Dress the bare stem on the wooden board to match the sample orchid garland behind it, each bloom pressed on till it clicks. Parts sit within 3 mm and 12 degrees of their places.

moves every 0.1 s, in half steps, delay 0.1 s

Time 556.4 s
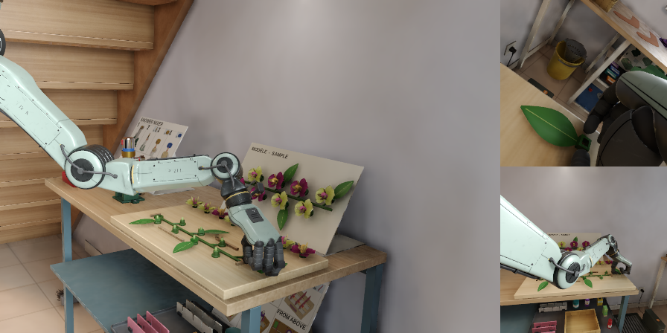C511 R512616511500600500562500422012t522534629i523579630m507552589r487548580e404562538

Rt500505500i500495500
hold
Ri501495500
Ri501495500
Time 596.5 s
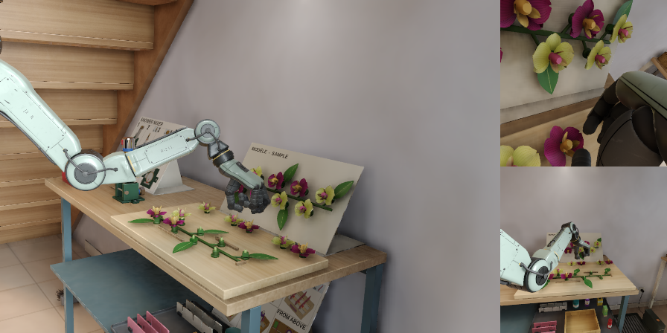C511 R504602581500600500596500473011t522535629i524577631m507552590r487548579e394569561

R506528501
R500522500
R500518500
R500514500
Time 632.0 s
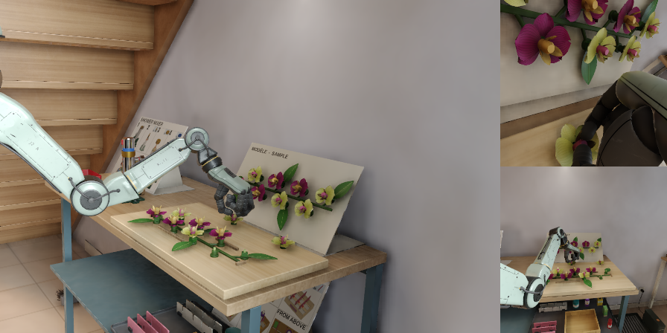C511 R494608596500600500596500473001t522541629i525567631m508553577r487550569e393589569

R497454484r500502499
R494452469
R492460445
R490470425
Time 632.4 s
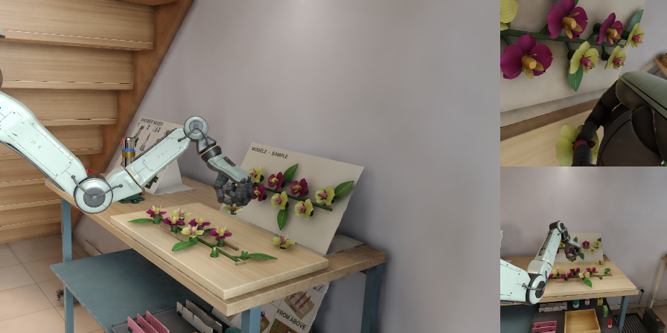C511 R493599593500600500596500473001t522541629i525567631m508554576r487552567e395587569

R486484403
R485494389
R484500383
R482500383
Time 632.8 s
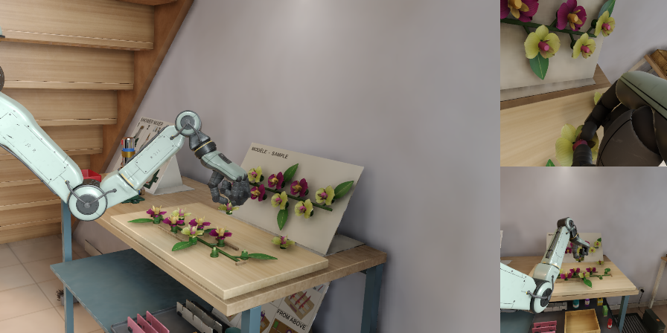C511 R490595572500600500596500473001t522541629i525567631m508554576r487552567e394591559

R482500383
R483502387500502500500
R485506399
R488510415
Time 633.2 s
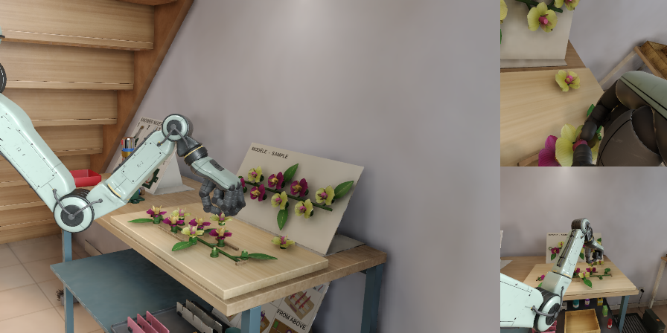C511 R486595547500600500596500472001t522541629i524567631m508554576r487552567e391594547

R491510439
R493512461
R496506480
hold
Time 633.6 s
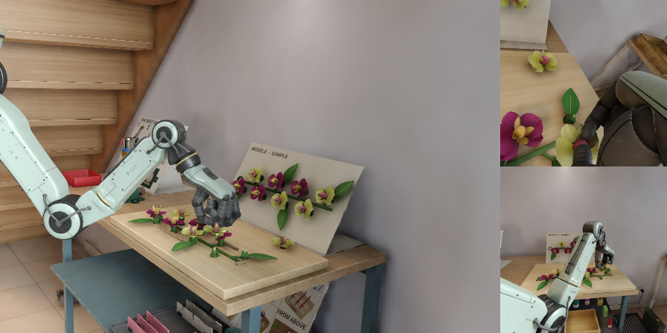C511 R484597532500600501596500472001t522541629i524567631m508554576r487552567e389596540

R502500500
hold
R500502500
R500512500
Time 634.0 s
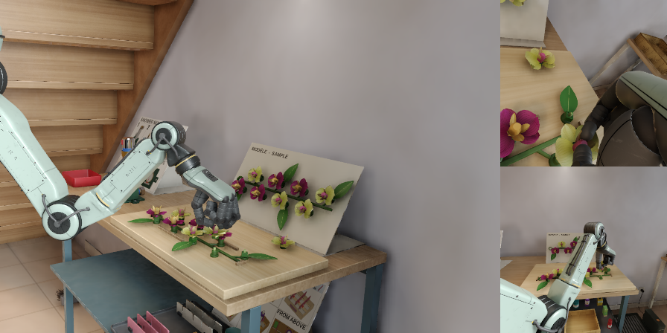C511 R484598532500600500596500472001t522541629i524567631m508554576r487552567e389596539

R500526502500498500500
R498528502
R498522500500498500500
R500516500
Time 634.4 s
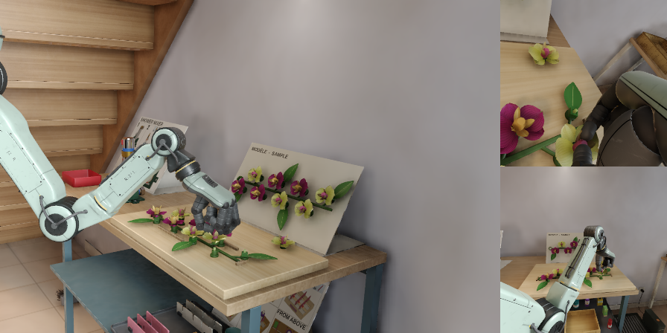C511 R484602532500600500596500473001t522541629i524567631m508554576r487552567e386598540

R500512500
R500510500
R500510500
R500512500
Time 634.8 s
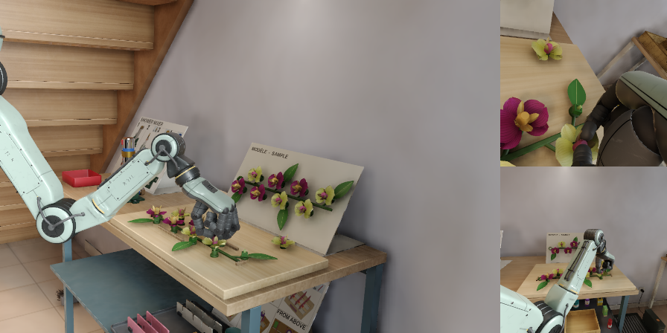C511 R484605532500600500596500474001t522541629i524567631m508554576r487552567e385599540

R498516500
R498518500
R498522500
R498522500
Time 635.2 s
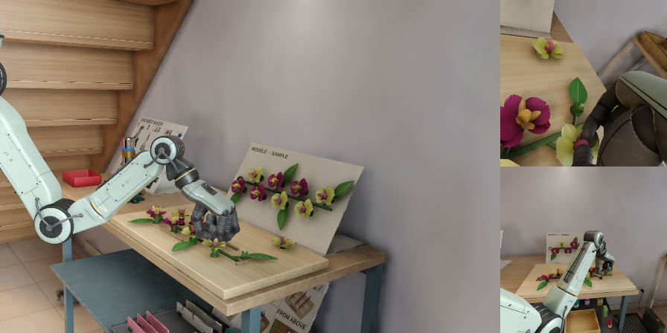C511 R484606532501600500596499474001t522541628i525567630m508554576r487552567e384599540

R498518500
R498508500
R500500500
R500498500
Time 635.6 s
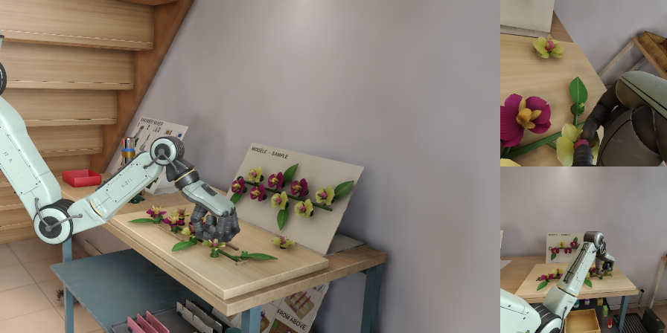C511 R484606532501600500596499473001t522540628i525567630m508554576r487552567e384599540

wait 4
Rt500504499i500497499
Rt500501500i500499500
Rt500499500i500501500
hold
Rt500498500i500502500
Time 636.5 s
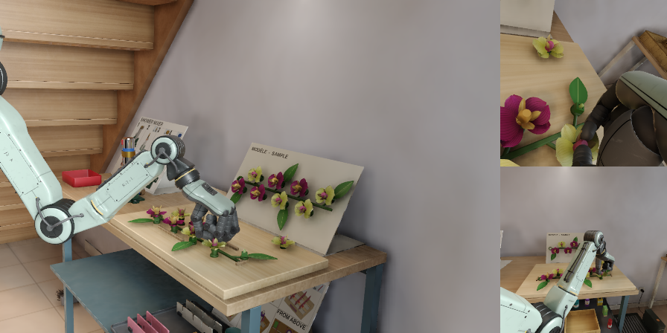C511 R484606532500600500596500474002t522540629i525568631m508554576r487552567e384599540

Rt500498500
Rt500494500i499505500m500500501r500500501
Ri499508500m500499506r500498505
Rt500498500m500498509r500499506
Rt500501500m500499509r500499506
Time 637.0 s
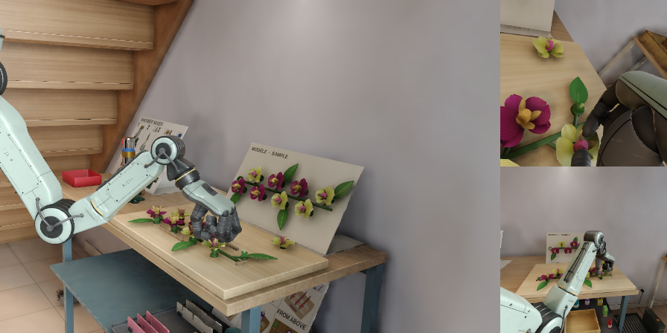C511 R484606532500600500596500474011t522534629i524575631m508553580r487551571e384599540

R500496500t500502500m500500507r500499506
R500488500r500498505
R500480500r500498504
R500472500m500500501r500499502
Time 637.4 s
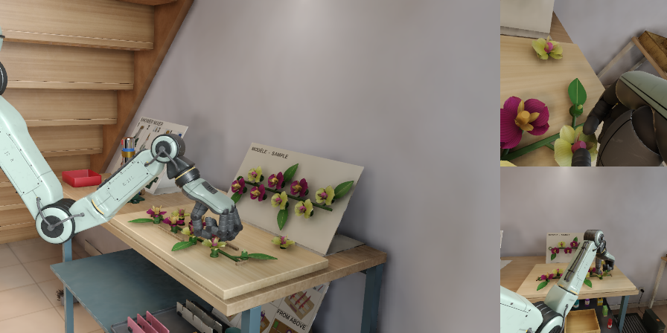C511 R484605532500600500596500474010t522536629i524577631m508552588r487549578e384599540

R507470503t500499500i500501500
R518474509
R534486518
R551494525
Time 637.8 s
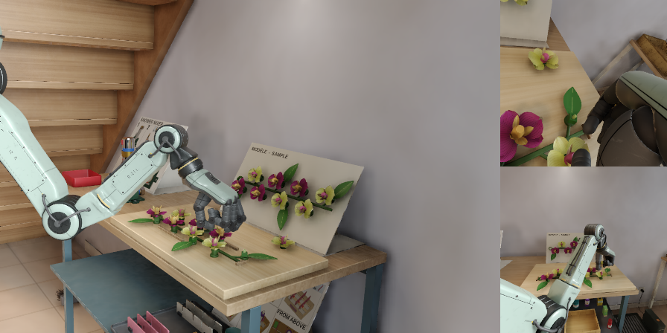C511 R487599533500600500596500473011t522535629i524578631m508552589r487548579e389596540

R569498532
R585498539
R592500544
R592500544
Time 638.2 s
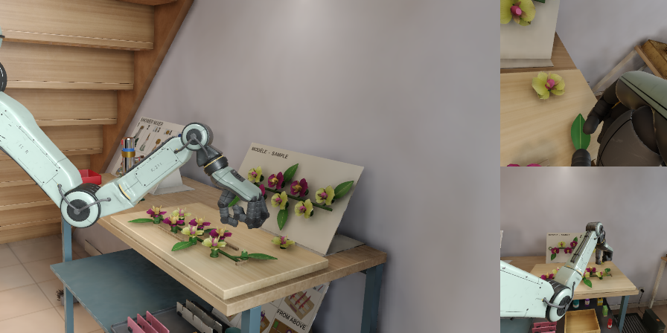C511 R503599540499600500596501474011t522535629i524578631m508552589r487548579e399589543

R585500541
R576500535
R558500528
R541500521499502496500
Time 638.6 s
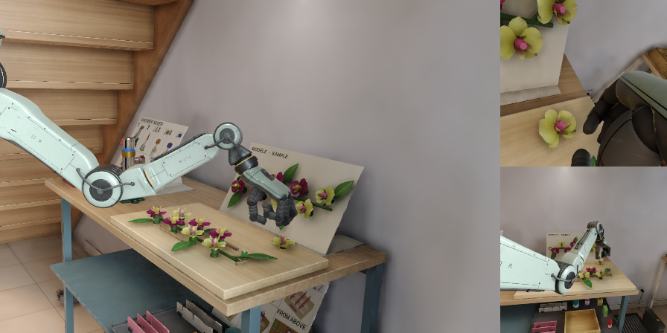C511 R521599549499600500596501474011t522535629i524578631m508552589r487548579e411576547

R525502512
hold
hold
R500500500
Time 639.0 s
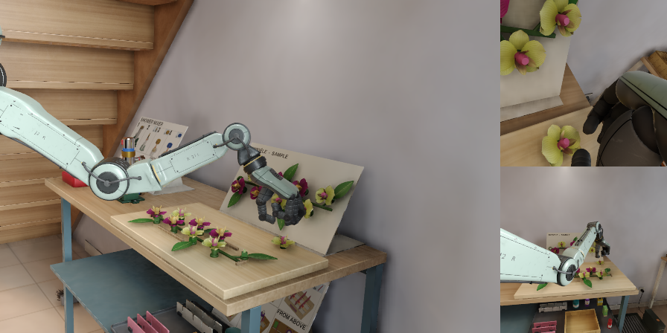C511 R525599551500600500596500473011t522535629i524578631m508552589r487548579e414572549

hold
R504508501
R515520503
R520528507
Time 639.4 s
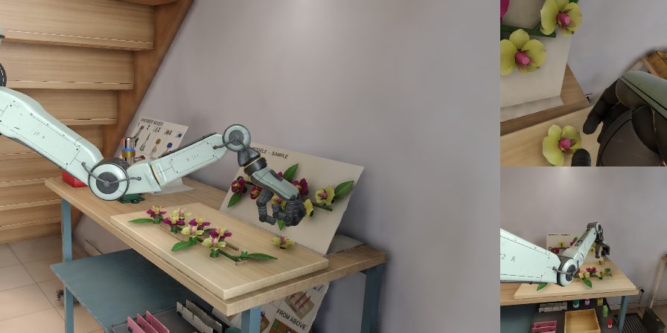C511 R526601551500600500596500473011t522535629i524578631m508552589r487548579e414572549

R515532505
R509530502
R504524501
R500520500
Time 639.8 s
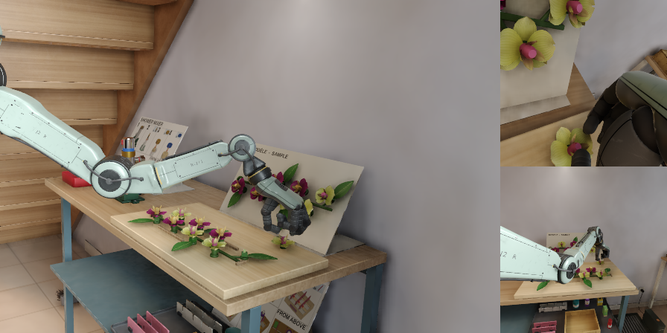C511 R529607552500600500596500473011t522535629i524578631m508552589r487548579e415570549

R500516500
R500510500
R500504500
hold
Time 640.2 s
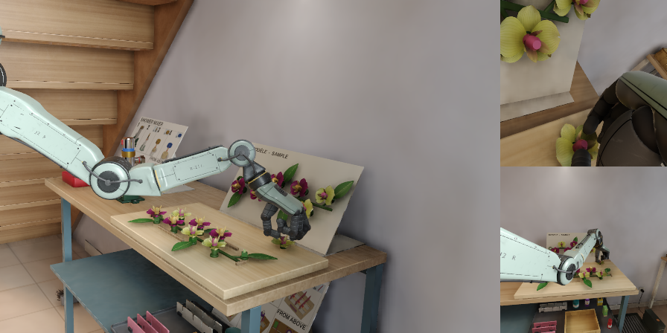C511 R529610552500600500596500473011t522535629i524578631m508552589r487548579e415571549

Rt500502500i500498500
Rt500505500i500495500
Ri500495500
Ri500494500
Ri501494500
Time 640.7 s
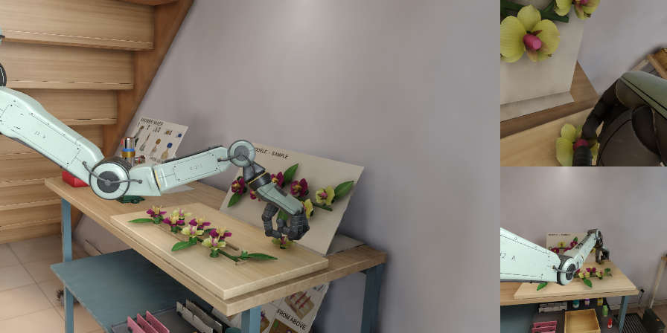C511 R529610552500600500596500473004t522539629i524573631m508552589r487548579e415571549

Rt500501500i501494500
Rt500502500i501494500
Rt500504500i500494500
Rt500501499i500498499
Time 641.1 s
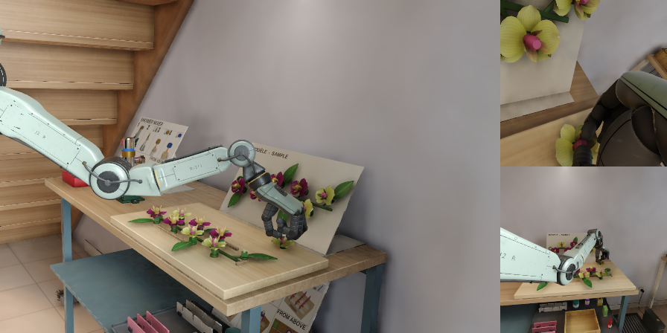C511 R529610552500600500596500473000t522540630i525567632m508552589r487548579e415571549

Rt501504497i501497497m500500498r500500498
Rt501505496i501496496m500500496r500500496
Rt501507497i501493497
Rt501508497i501493497m500500496r500500496
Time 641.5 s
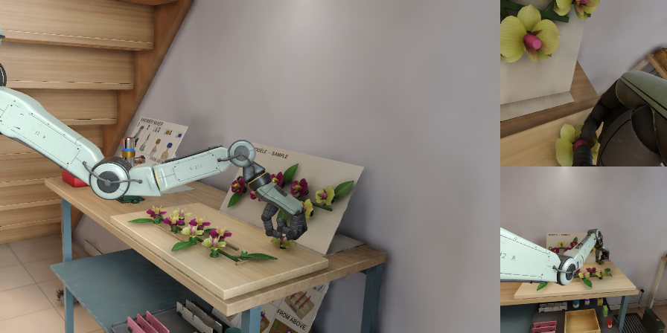C511 R529610552500600500596500473000t522540629i525567631m508552586r487548576e415571549

Rm500500496r500500497
Rm500500496r500500497
Rm500500496r500501497
R500492500
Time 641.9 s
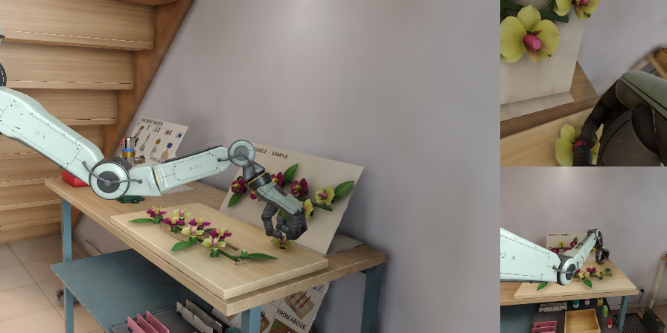C511 R529610552500600500596500473000t522540629i525567632m508552581r487548572e415571549

R500484500m500500496r500501497
R500472500
R498462498m500501498r500501498
R490454492
